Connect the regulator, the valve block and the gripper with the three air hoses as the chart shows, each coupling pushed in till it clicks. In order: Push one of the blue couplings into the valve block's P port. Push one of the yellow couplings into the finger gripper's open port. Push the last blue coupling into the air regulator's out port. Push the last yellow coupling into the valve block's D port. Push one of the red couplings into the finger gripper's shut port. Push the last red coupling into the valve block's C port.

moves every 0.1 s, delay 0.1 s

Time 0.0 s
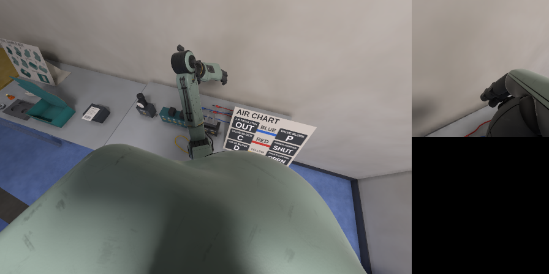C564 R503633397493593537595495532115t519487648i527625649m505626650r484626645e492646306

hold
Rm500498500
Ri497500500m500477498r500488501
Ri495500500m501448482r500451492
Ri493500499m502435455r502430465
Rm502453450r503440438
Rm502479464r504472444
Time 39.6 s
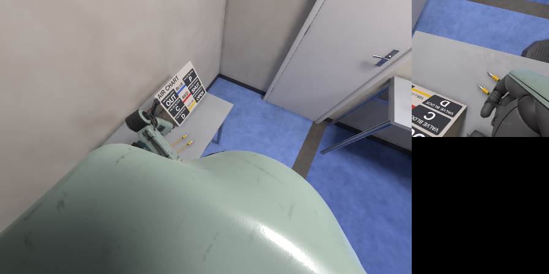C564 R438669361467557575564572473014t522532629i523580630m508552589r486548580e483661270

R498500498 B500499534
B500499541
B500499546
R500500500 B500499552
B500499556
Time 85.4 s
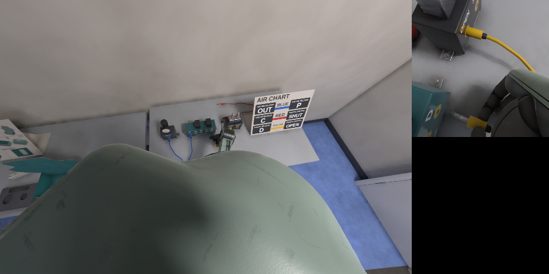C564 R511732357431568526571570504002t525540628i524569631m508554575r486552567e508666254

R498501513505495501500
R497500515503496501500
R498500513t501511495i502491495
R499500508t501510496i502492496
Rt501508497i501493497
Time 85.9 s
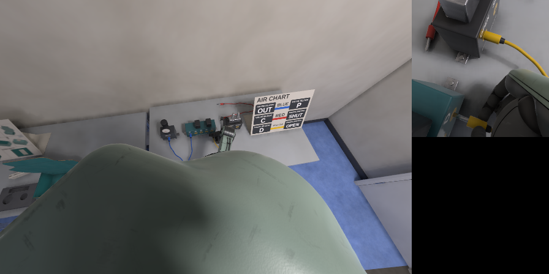C564 R510732364429566525570571511002t524540628i525569631m508554575r486552567e509666258

hold
hold
R499500504
R498500508
R499499510
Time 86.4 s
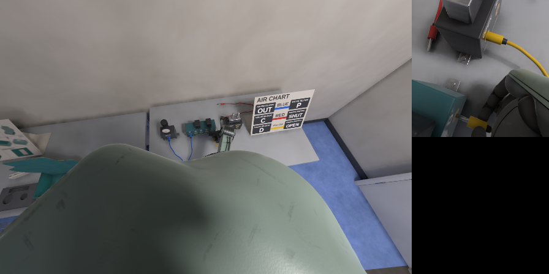C564 R510732365429566525570571511002t524540628i524569631m508554575r486552567e509666259

R499499511t503509496i502491495
R498499512t503511495i502490494
R498500510t502513494i502488493
R498499511t503514494i502487493
R498499513t504516494i503486493
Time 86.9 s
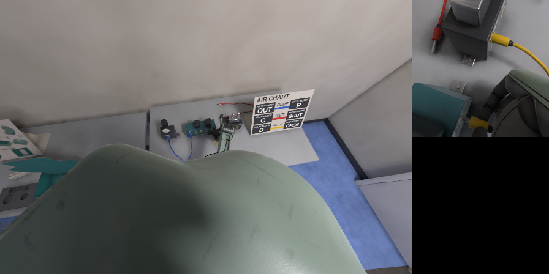C564 R510732368429566525570571511001t522541627i524569630m508554575r486552567e510665263

R498499514t504516493i503485492
R498499515t503516493
R498500514i501484491
R498499513
R498499513
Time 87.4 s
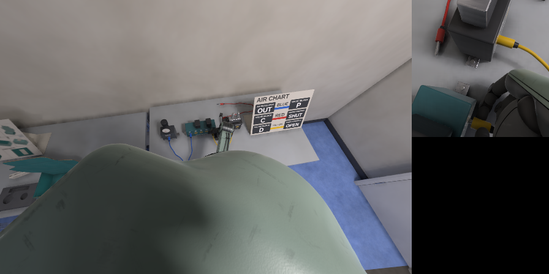C564 R509732371429566525570571510001t519541627i527568630m508554575r486552567e510665266

R498500512
hold
hold
hold
R499500504
R500500501
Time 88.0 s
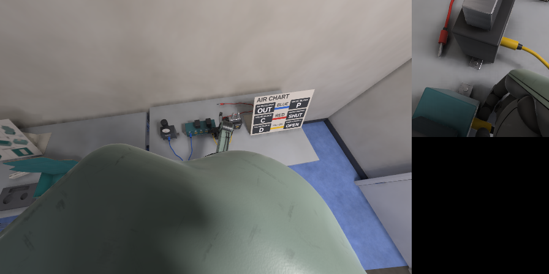C564 R509732372429566525570571510001t518541627i526568630m508554575r486552567e510664267

R500500499
R500500497
hold
Rt503512495i501488493
Ri501487493
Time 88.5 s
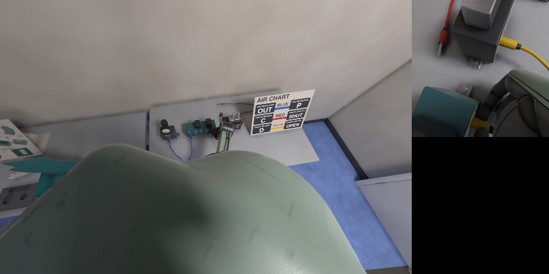C564 R509732370429566525570570511001t520541628i526568630m508554575r486552567e510665265

Rt504514494i502486492
R500501497500500500500t503512495i502489494
R500501498t501504498i501496498
R500501499t500499500i500501500
hold
R501499499t501500500
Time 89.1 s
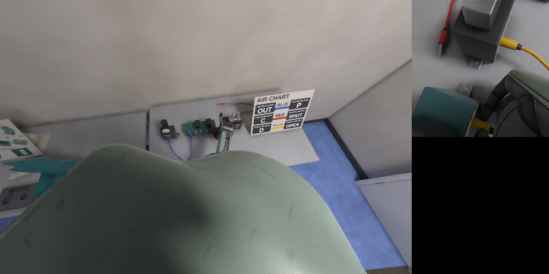C564 R509732371429566525570570511004t519539628i524570631m508554575r486552567e510665265

R508492497t500499500i500501500
R516483494501499498500t500497500i500503499
R519467493505496492500t501493501i499508499m500499504r500498504
R516454495508492487500i499509500m500498508r500497507
R508448506510488486500t502496500m500499510r500497509
